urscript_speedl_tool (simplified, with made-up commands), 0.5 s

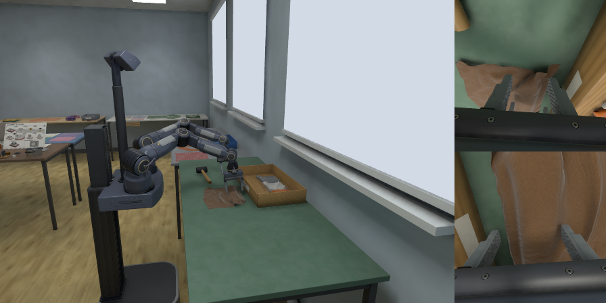R 43 646 1575, 8 100 2, -98 8 -19, 86. L -4 597 1762, 9 90 -42, 98 0 20, 50. Base. Camera 688, 0 25 97, 100 0 0

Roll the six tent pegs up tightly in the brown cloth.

right: speedl(in_tool([0.001, 0.006, 0.012, 0.08, 0.01, -0.01]), a=5)
right: rq_move(74)
left: speedl(in_tool([0.000, 0.000, 0.000, 0.00, 0.00, 0.00]), a=5)
left: rq_move(140)
set_base([0.000, 0.000, 0.000])
